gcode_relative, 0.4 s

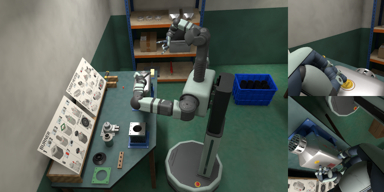R 456 -419 1141, 78 52 -34, -59 44 -68, 60, tips 12 -10 103, 12 89 103, 6 36 63, -8 34 55. L 543 -195 1000, -2 -80 -60, -95 20 -23, 0, tips 18 -37 68, 16 -33 101, 5 -37 62, -8 -34 55. Base. Camera -80 1054 2060, 32 -66 -68, -92 -38 -7

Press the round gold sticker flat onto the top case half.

T1 G91 G1 X-0.5 Y0.4 Z0.4
T2 G91 G1 X-29.1 Y58.4 Z43.3
T2 M100 (index) -1.2 -7.6 2.9
